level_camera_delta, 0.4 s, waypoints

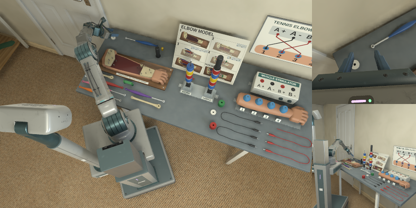R -394 1236 1082, 53 71 47, 66 0 -75, 52. Base. Camera 1324, -7 92 39, 100 8 0

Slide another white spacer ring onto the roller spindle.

R472516524500494500500 B500500500
